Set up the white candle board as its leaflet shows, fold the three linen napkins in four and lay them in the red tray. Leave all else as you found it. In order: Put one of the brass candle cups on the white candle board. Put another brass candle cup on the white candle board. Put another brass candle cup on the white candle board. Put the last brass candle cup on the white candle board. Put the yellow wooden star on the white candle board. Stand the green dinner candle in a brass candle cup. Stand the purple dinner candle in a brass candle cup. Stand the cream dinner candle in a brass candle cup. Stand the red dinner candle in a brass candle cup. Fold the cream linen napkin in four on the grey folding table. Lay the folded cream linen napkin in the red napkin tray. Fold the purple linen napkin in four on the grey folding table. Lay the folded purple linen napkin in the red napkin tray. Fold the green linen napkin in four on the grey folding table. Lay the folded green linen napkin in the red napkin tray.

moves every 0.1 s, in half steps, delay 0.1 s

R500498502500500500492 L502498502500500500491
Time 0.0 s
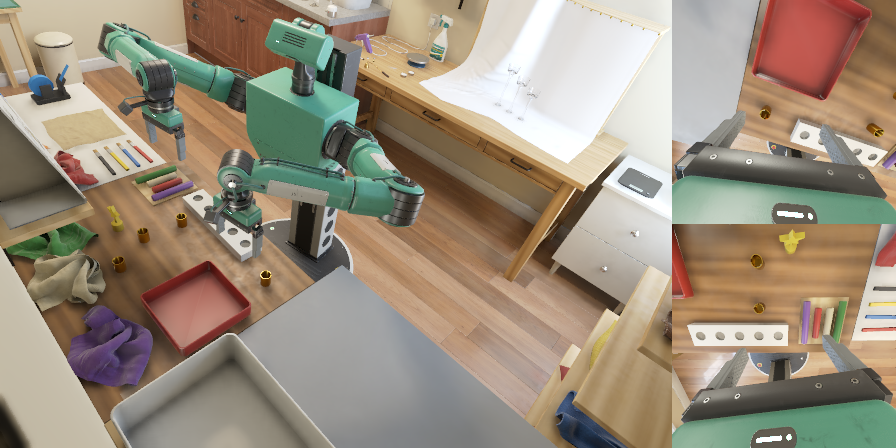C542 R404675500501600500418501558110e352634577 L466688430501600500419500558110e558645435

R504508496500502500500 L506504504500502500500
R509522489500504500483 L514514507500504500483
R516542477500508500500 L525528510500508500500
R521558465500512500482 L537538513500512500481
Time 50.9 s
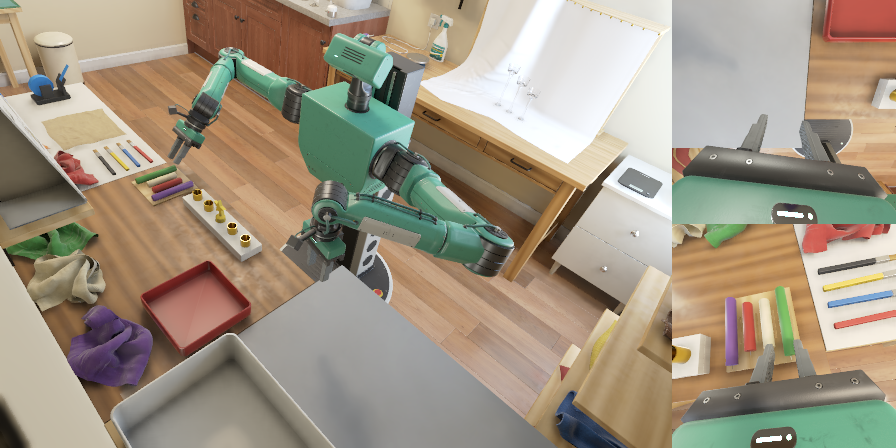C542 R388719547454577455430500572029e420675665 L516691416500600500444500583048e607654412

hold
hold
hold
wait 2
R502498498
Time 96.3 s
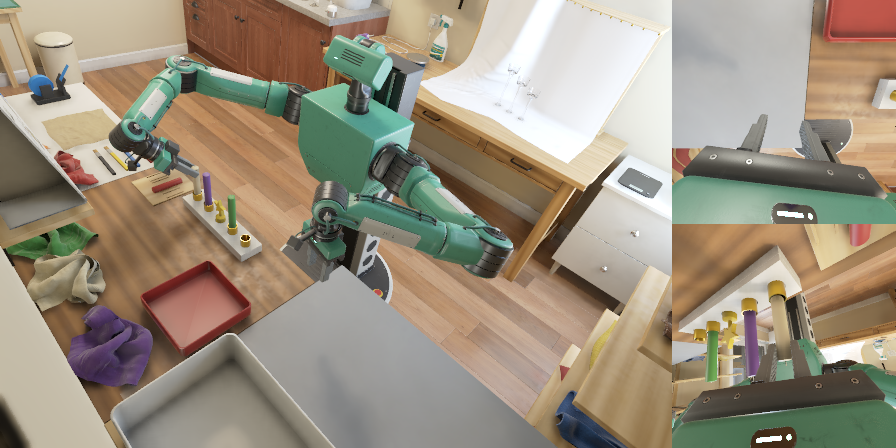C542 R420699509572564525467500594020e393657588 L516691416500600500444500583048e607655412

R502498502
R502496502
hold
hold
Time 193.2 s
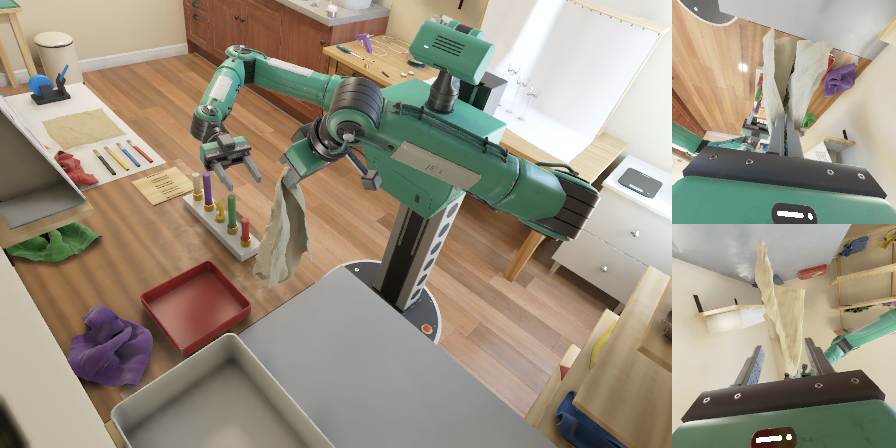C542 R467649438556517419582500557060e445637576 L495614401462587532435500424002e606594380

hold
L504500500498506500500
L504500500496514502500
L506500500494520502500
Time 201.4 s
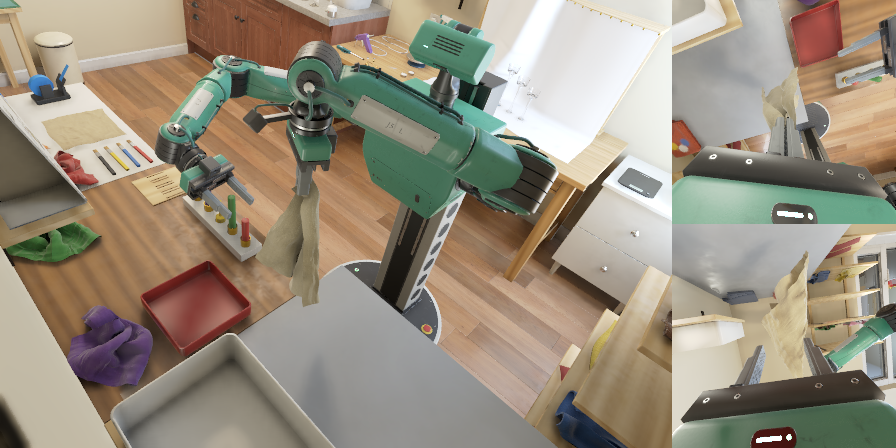C542 R469652417578530445557502582053e443632539 L501616397500600501471499596002e590590389

R506506442507472509500
R508506444505472508500
R518510451503478508500
R531514460504484506497
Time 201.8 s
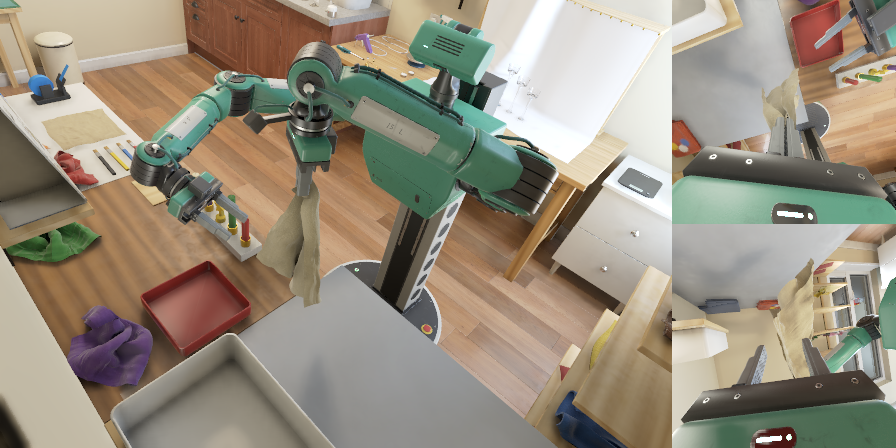C542 R469653404586538465537501593053e450632513 L501616397500600501471499596002e590590389

R544518471
R552522478500498502500e514508473
R549522486e509502485
R543518489500500500500e507508486
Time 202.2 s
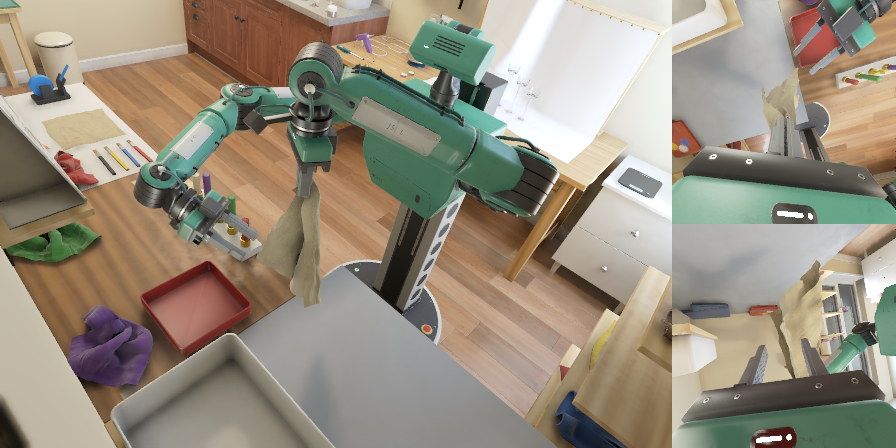C542 R478658396587541473530500595050e456634502 L501616397500600501471499596002e590590389

R533512492
R522506496
R512502499
hold
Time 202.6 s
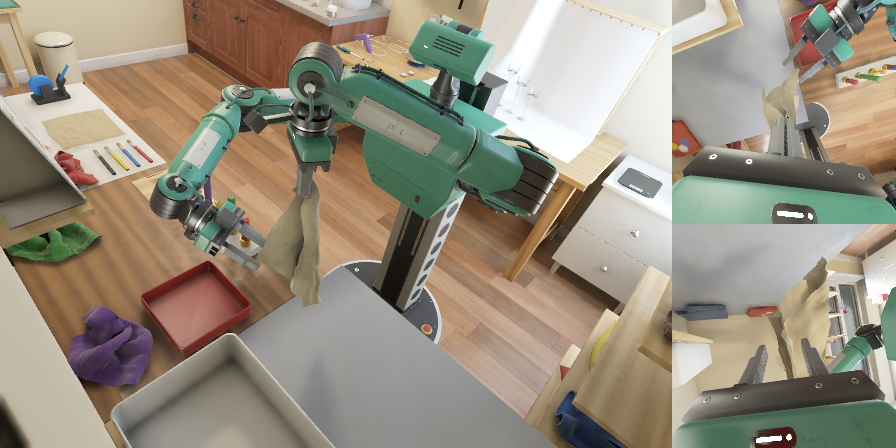C542 R485661394587541473530500595050e456634501 L501616397500600501471499596002e590590389

hold
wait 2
R500498504
hold
hold
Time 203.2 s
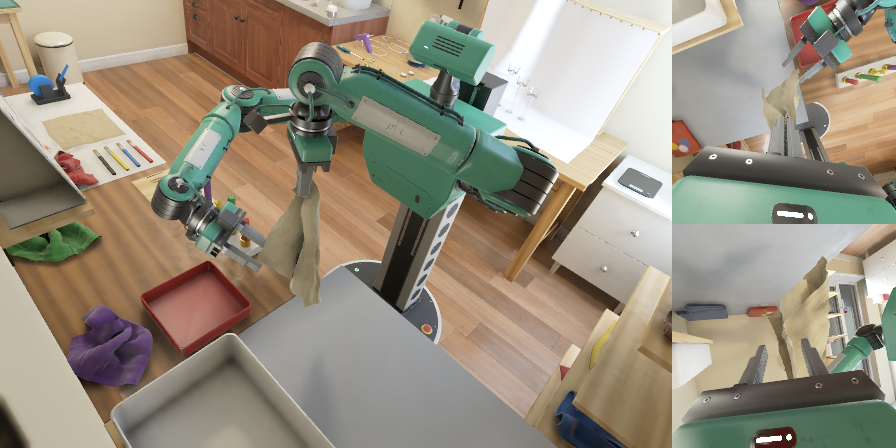C542 R485661394587541473530500595050e456634501 L501616397500600501471499596002e590590389

R502498504
hold
hold
R502498502500500500460
R502498502500500500460
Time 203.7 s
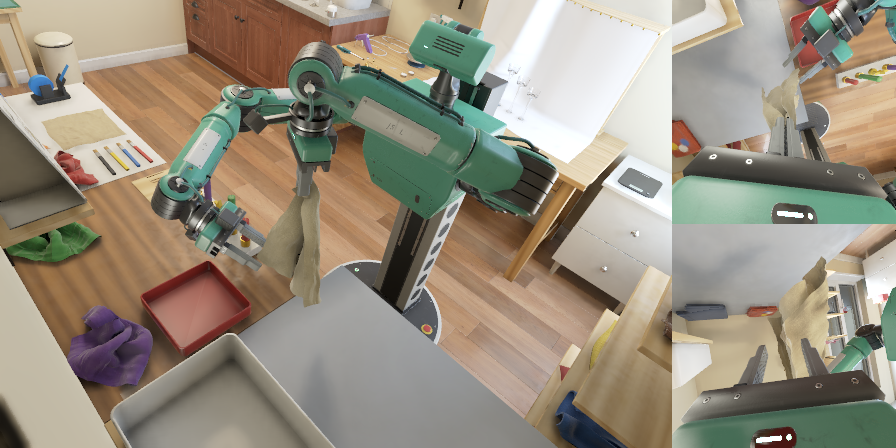C542 R485661394587541473530500595050e456634501 L501616397500600501471499596002e590590389

R502498502500500500460
R502498502500500500471
hold
hold
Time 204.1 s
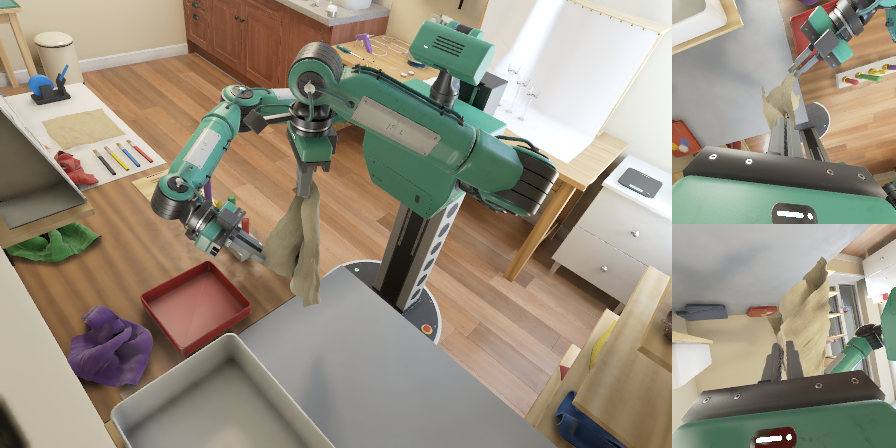C542 R485661394587541473530500595002e456634501 L501616397500600501471499596002e590590389

hold
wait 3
R506498502502502504500 L506502498500494500500
R508496505504504506500 L510504497500486500500
R510492505505504508500 L517508493502480500500
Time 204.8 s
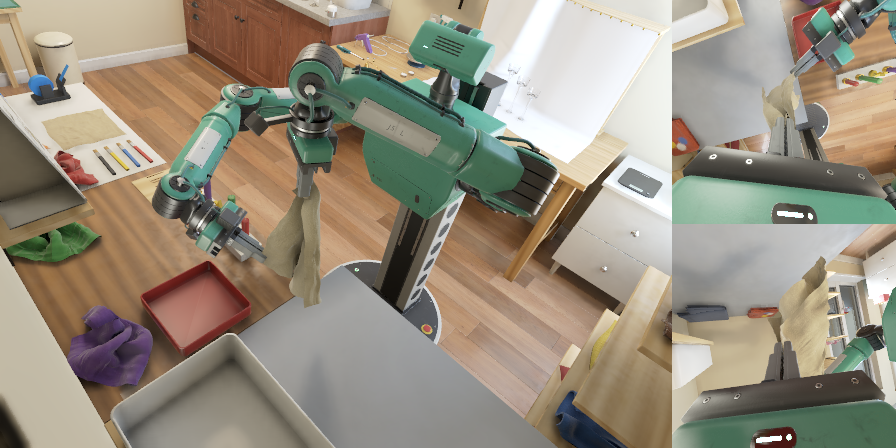C542 R486661394586542472531499595002e456634502 L502616396500600501468499595002e590590389

R512490507507506511500 L521510490502474500500
R512488507507506515500 L523512488502470500500
R513490509507508515500 L525512490504468498500
R513490509507508515500 L525512488504468498500e519504489
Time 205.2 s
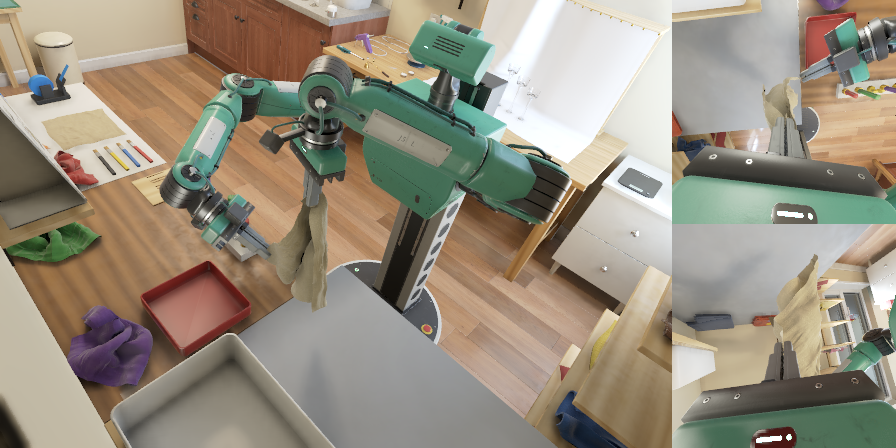C542 R488659395581551471535497594002e456628504 L506619394500600503449498586002e594591386

R512490507509506513500 L523514488502468498500e521504490
R514490507509506513500 L523514488502468500500e521504490
R514488507507508513500 L523514488504468500500
R511488509507508515500 L523512488504466498500
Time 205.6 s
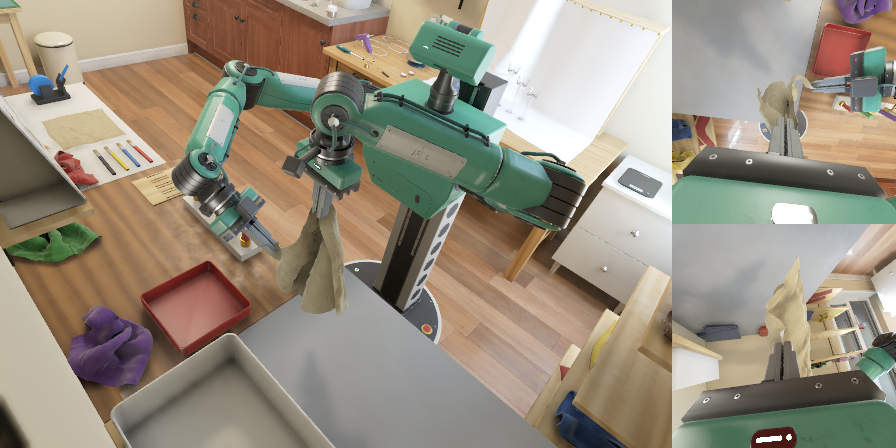C542 R490658397574561470540495591002e456621506 L511623391500600505430497571002e600591384

R511488509509508515500 L523512490504466498500
R511490509509506513500 L523512488502468500500
R513490509509506513500 L523512488502468500500
R513488509507508515500e516460499 L523512488504468498500
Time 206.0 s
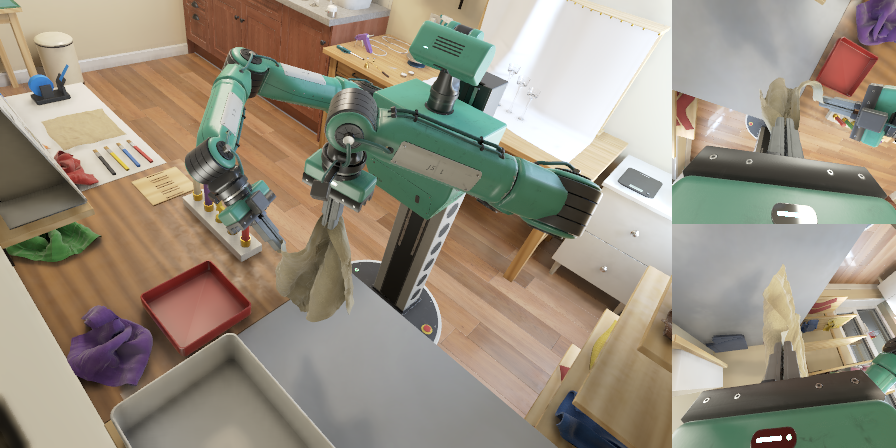C542 R493655398566570471546494589002e458613508 L516626388499600507414495551002e606593381

R511488509507508515500 L521514488504468498500
R511488511509506515500 L521512488502468500500e523502494
R511490509509506513500 L523514488502468500500e522500496
R511488509507508513500 L523512490504468498500
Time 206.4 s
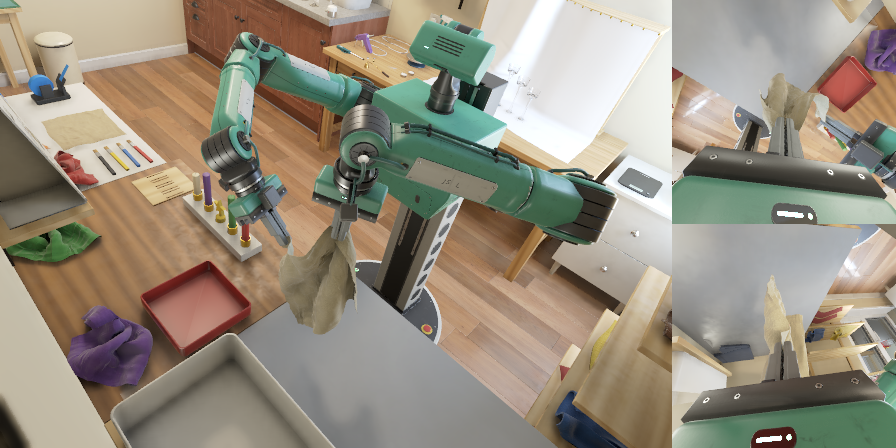C542 R495653400556578472551494586002e462604509 L520629384498600509404495528002e612594379

R511488509507508515500 L521512490504468498500
R509488511509508515500 L521512488502468500500
R509490511509508513500 L523514488502466500500
R511488509507506513500 L523514488504466498500
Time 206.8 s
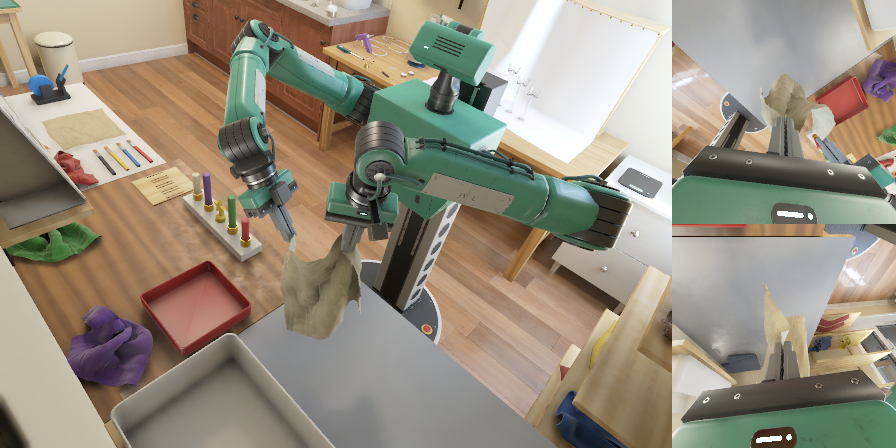C542 R497651401546585474557494582002e466596509 L525632381496599511400495503002e618595377

R511488509507506515500 L521512488504468498500
R509488511509508515500 L521512488502468498500e522502498
R509488511509508513500 L521512490502468500500e522500498
R511488511507508513500 L521512490502468500500e522504496
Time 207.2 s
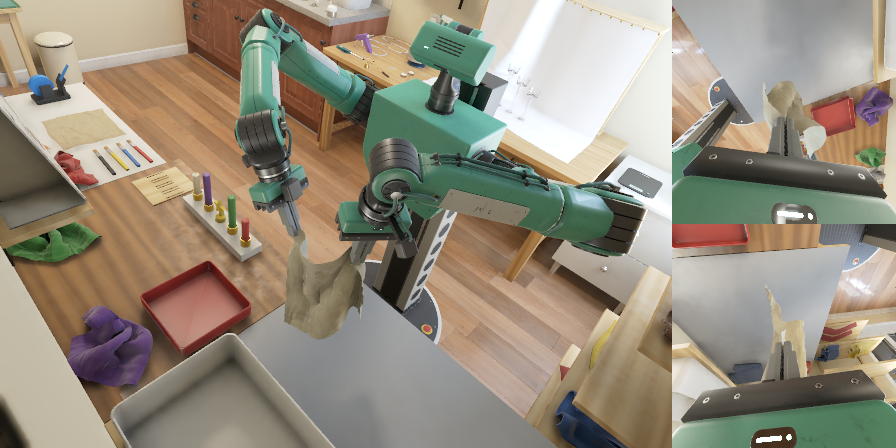C542 R500649402536591478562495579002e471589508 L530636378494599512403497478002e624596376

R511488511507508515500 L521514488504468498500e520506496
R509486511507506515500 L521512488504468498500
R509486511509506515500 L521512490502468500500
R509488511509508513500 L521514490502468500500
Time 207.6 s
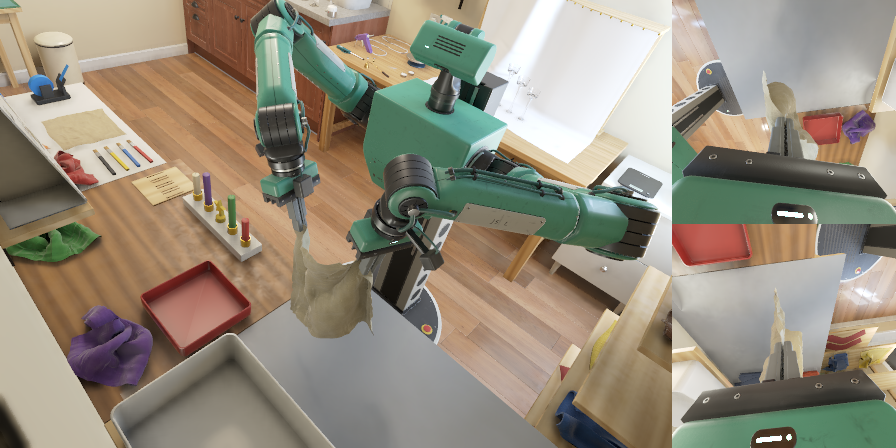C542 R502646404525595482566497575002e478582507 L534639374491599513411498455002e630597375

R509486511507508513500 L521512488504468498500
R507488511507506513500 L519510489502470498500
R507490511505506510500e529484490 L515508493502476500500
R505492508504504506500e523488492 L510506497502484500500
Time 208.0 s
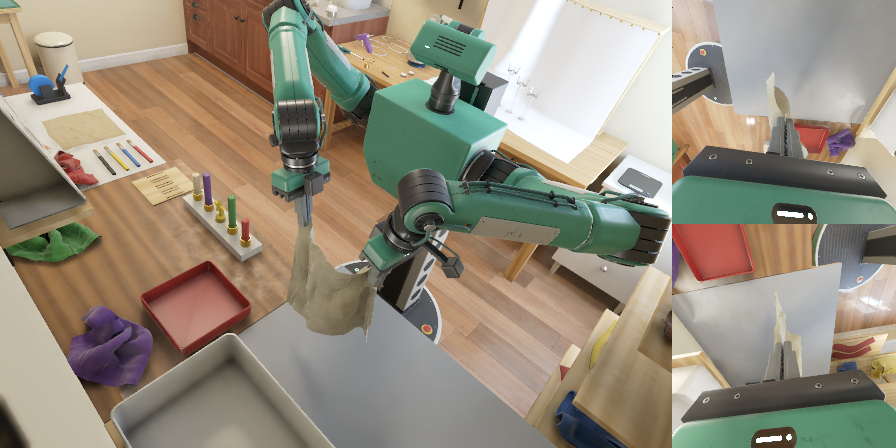C542 R504644406515598486570499571002e484577506 L538642371489599513424500435002e636598375

R504494506502502504500 L508502499500488498500
L504500500
R500498504
R500498504500500500500
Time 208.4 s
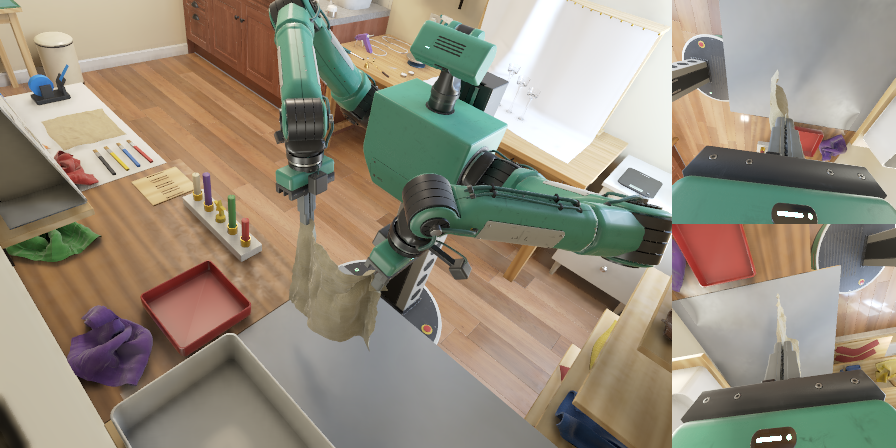C542 R505643406512598488571500570002e488575506 L540643370489599512429501430002e638599375

hold
hold
hold
hold
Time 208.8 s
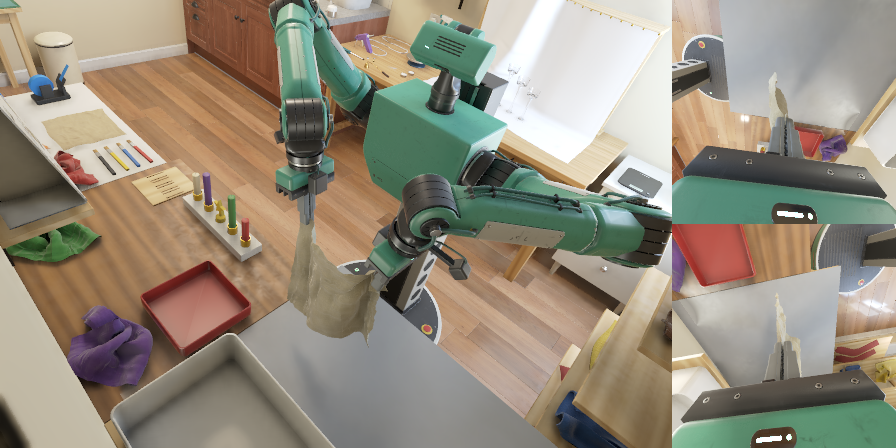C542 R505643406512598488571500570002e488575506 L540643370489599512429501430002e638599375

hold
hold
R500498504 L498496506
L495496508
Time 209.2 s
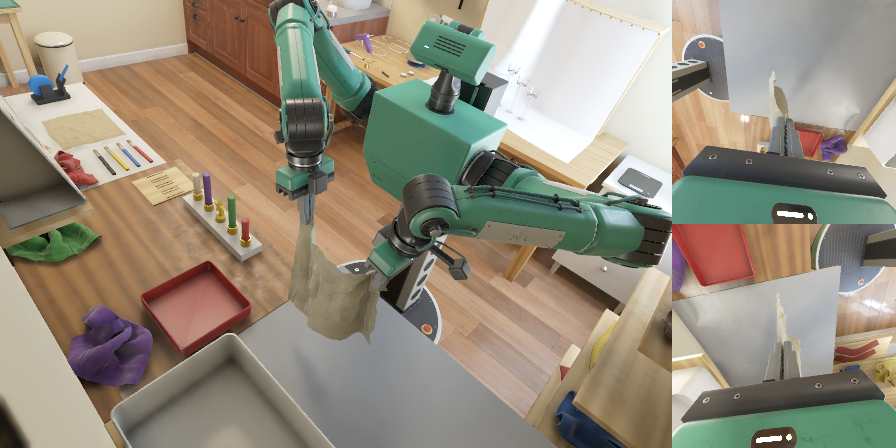C542 R505643406512598488571500570002e488575506 L540643370489599512429501430002e638599375

hold
hold
R500498504
hold
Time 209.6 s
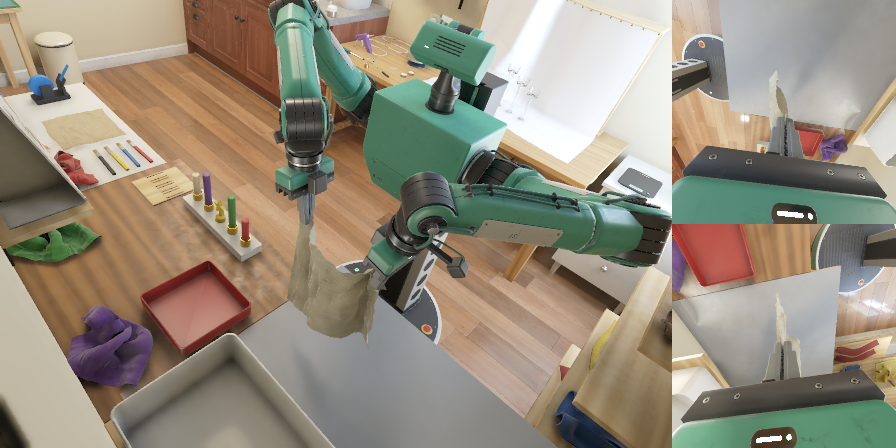C542 R504643406512598488571500570002e488575506 L539643371489599512429501430002e638599375

hold
hold
hold
hold
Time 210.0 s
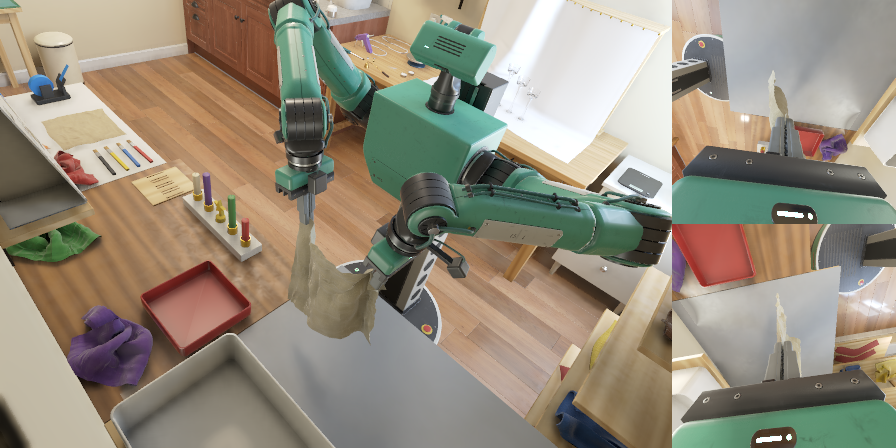C542 R504643406512598488571500570002e488575506 L539643371489599512429501430002e638599375

hold
hold
hold
hold
hold
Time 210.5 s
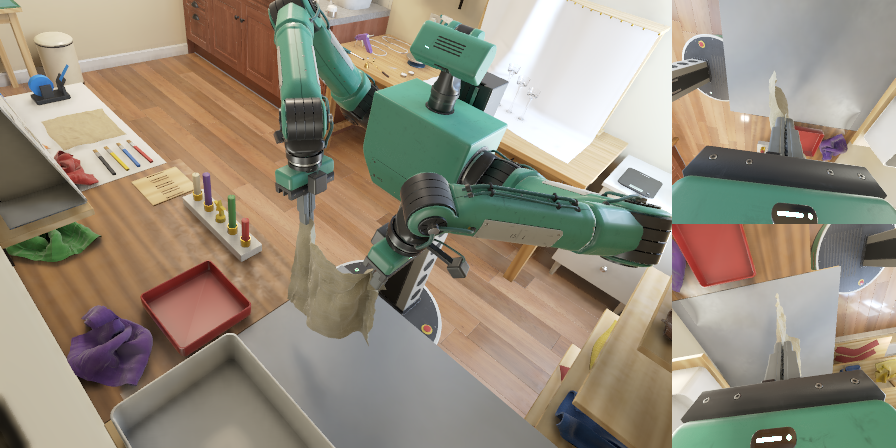C542 R504643406512598488571500570002e488575506 L539643371489599512429501430002e638599375

hold
hold
R500498504 L502498502
R498498506 L502498500
R495498508 L504498498
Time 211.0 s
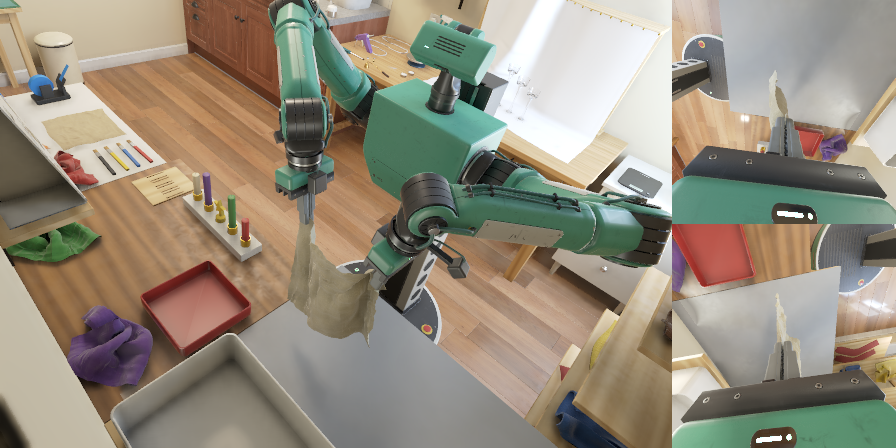C542 R504643406512598488571500570002e488575506 L539643371489599512429501430002e638599375

R493498510 L506498498e502498502
R493498512 L508498497e504498502
R493498512 L508496497
R493498512 L508498495
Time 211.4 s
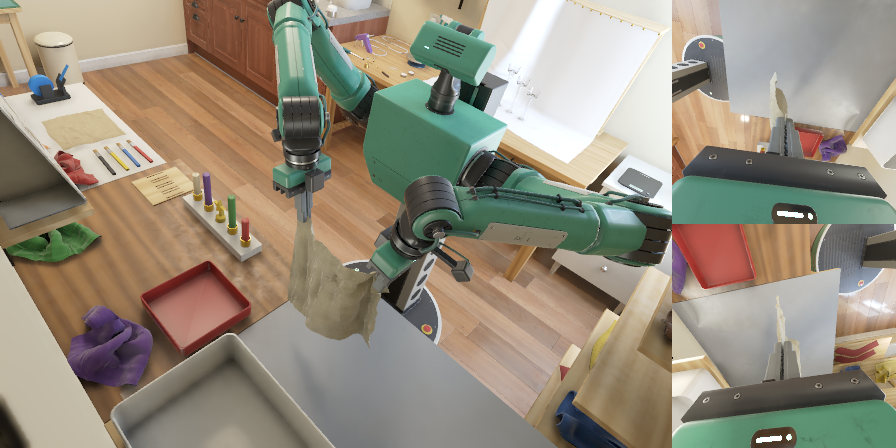C542 R503643408512598488571500570002e487575507 L541643369489599512429501430002e639599375

R491498511 L508498495
R491498511 L508498495
R491498511 L508498495
R493498512 L508498497
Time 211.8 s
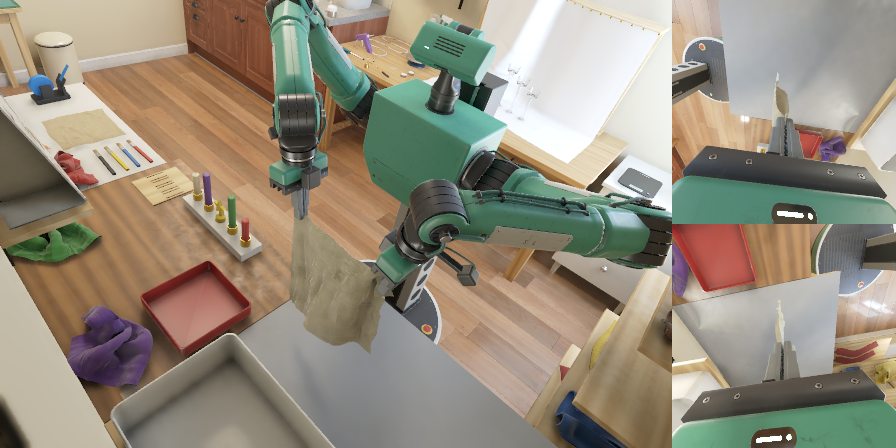C542 R501643410512598488571500570002e485575509 L543643368489599512428501430002e640599375

R493498512 L508498495
R502498502 L498498504
hold
hold
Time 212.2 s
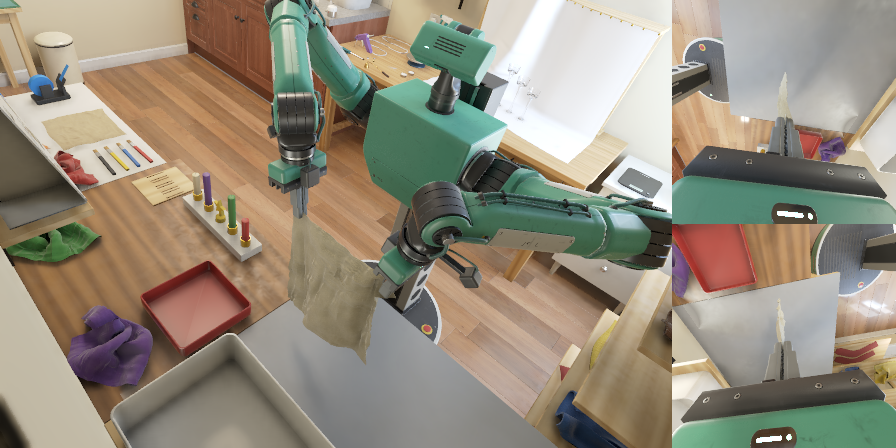C542 R501643410512598488571500570002e485575510 L543643367489599512428501430002e641600375

hold
L502496504
hold
hold
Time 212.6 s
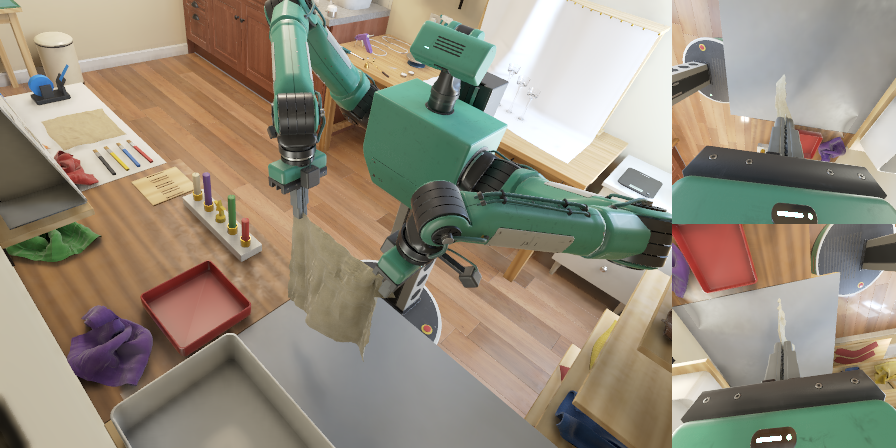C542 R501643410512598488571500570002e485575510 L543643367489599512429501430002e641600375

hold
hold
hold
L500498504
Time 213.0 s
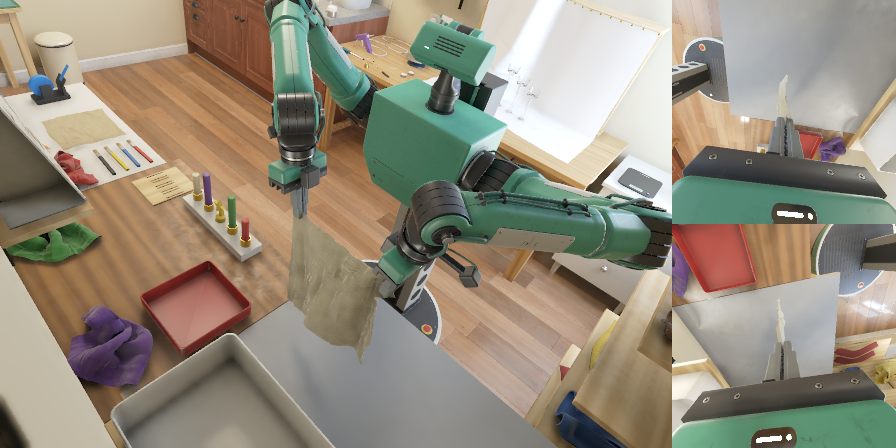C542 R501643410512598488571500570002e485575510 L543643367489599512429501430002e641600375

hold
hold
hold
hold
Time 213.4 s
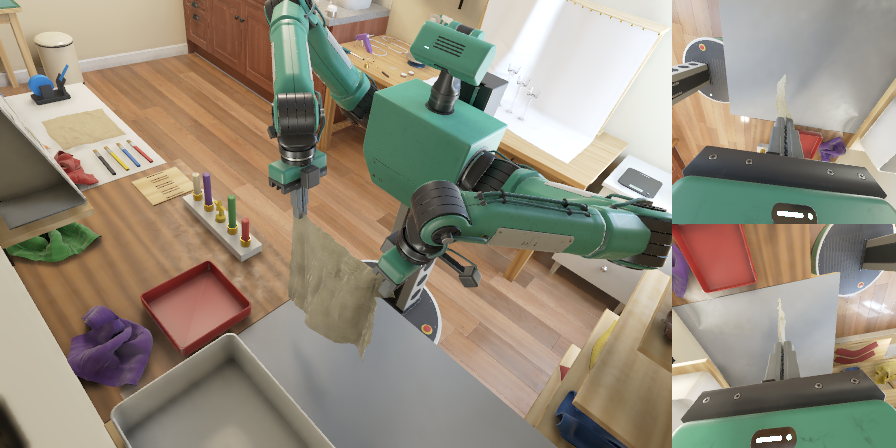C542 R501643410512598488571500570002e485575510 L543643367489599512429501430002e641600375

hold
hold
hold
hold
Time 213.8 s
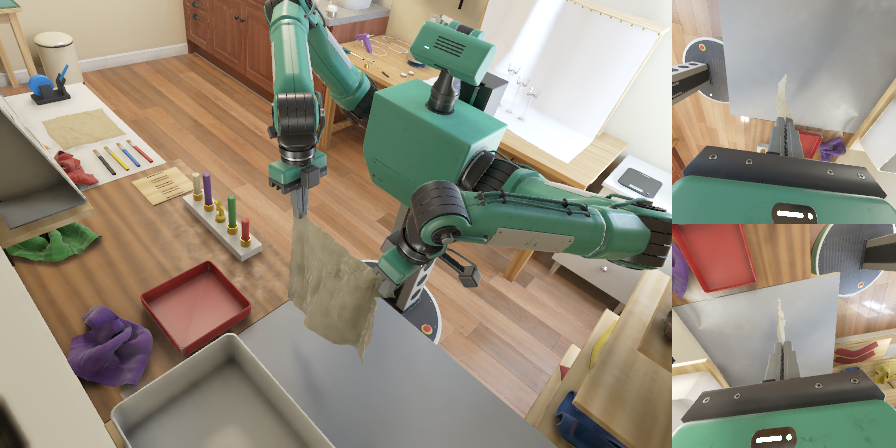C542 R501643410512598488571500570002e485575510 L543643367489599512429501430002e641600375

hold
hold
hold
hold
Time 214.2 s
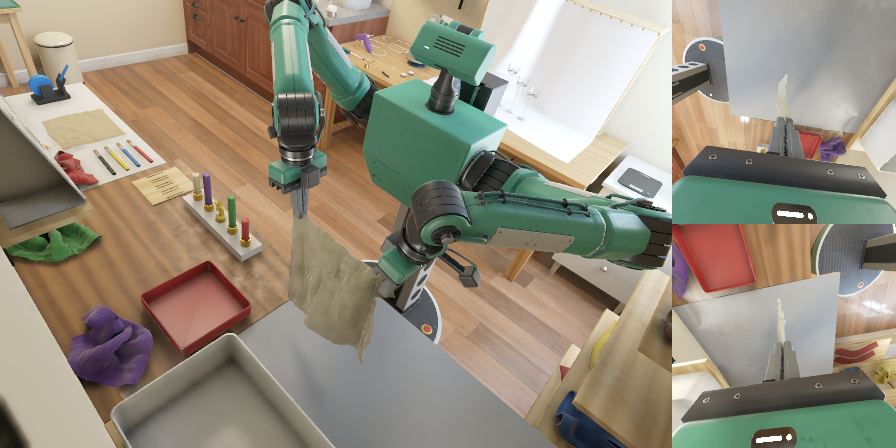C542 R501643410512598488571500570002e485575510 L543643367489599512429501430002e641600375

hold
hold
hold
hold
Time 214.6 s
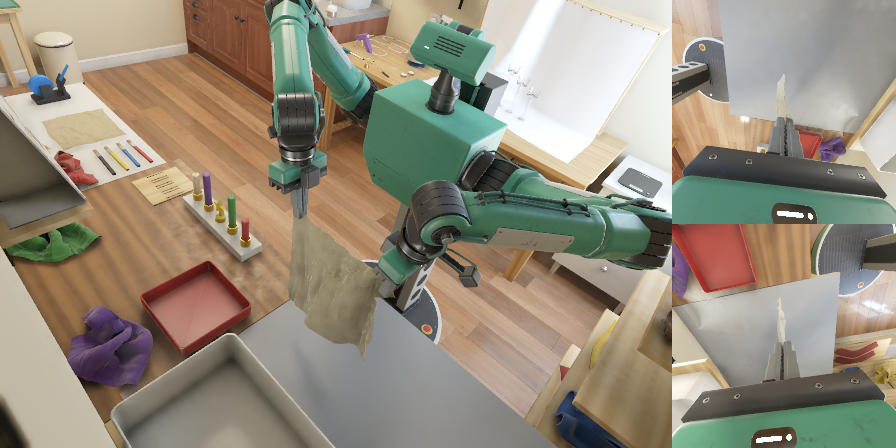C542 R501643410512598488571500570002e485575510 L543643367489599512429501430002e641600375

hold
hold
hold
hold
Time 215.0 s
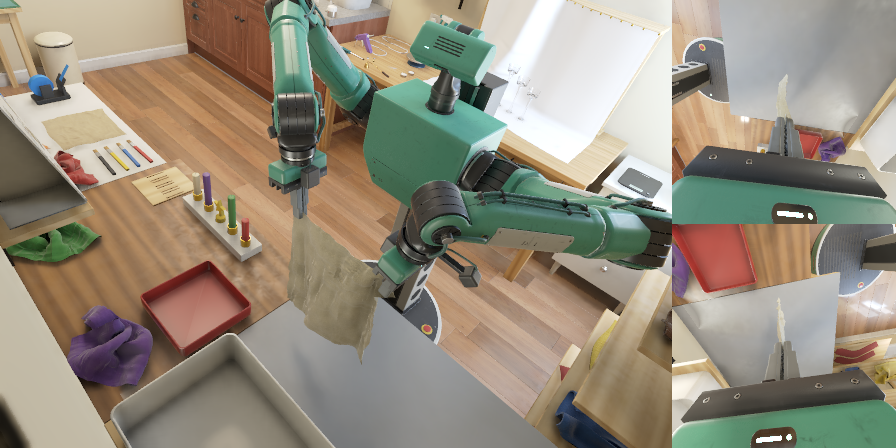C542 R501643410512598488571500570002e485575510 L543643367489599512429501430002e641600375

hold
B500498500
B500487500
R498498504 B500472500
B500462500
B500461500
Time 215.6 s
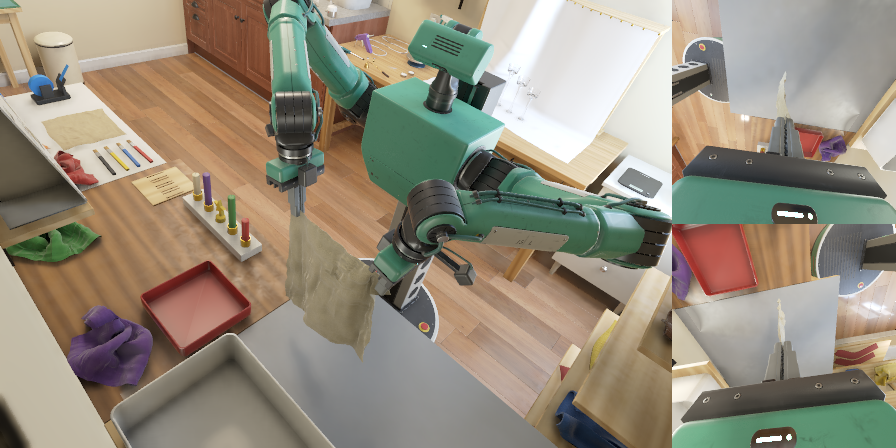C542 R496643415512599488571500570002e477575517 L538644372488598513429501430002e633600382

B500470500
B500487500
hold
hold
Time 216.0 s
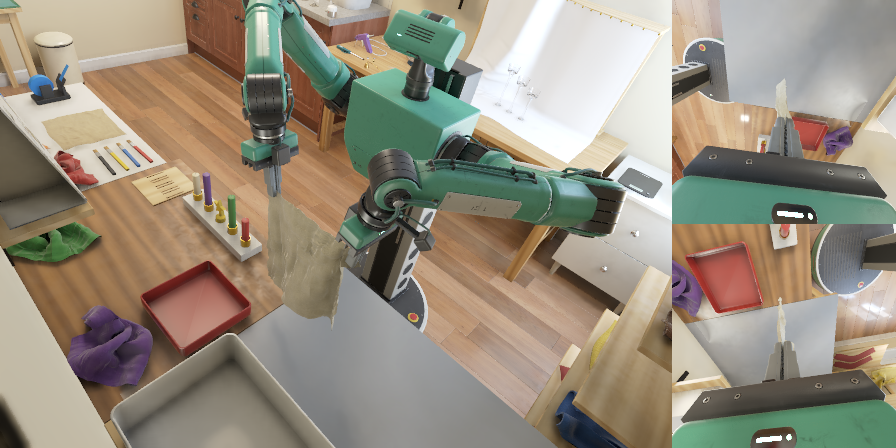C542 R486643425513598487571500570002e472575523 L528643382490599511428501430002e628600388

hold
hold
hold
L498496506
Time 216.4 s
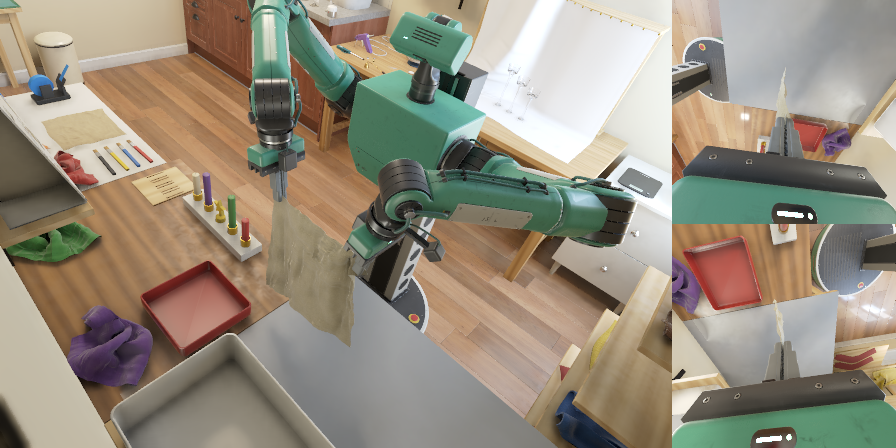C542 R489643422512599488571500570002e472575522 L531643379489599513429501430002e628600387

hold
hold
hold
hold
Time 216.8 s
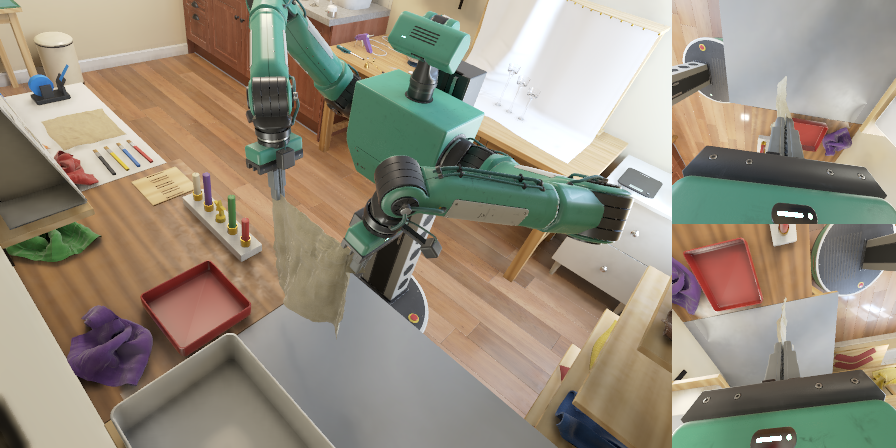C542 R488643423512599488571500570002e472575522 L530643380489599512429501430002e628600387

R509502509 L509502509
R525508512 L525508512
R541514517 L541512515
R551518520 L553516520
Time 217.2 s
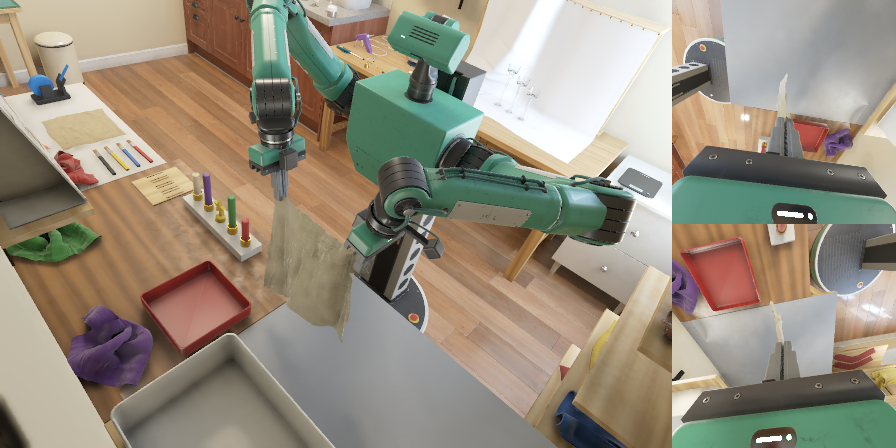C542 R490644424512598488571500570002e473574523 L533644381489599512429501430002e631601387

R557520522 L557518522
R558520522e520488497 L558520522
R558520522e522486496 L558522522
R558522524e521488494 L558520522
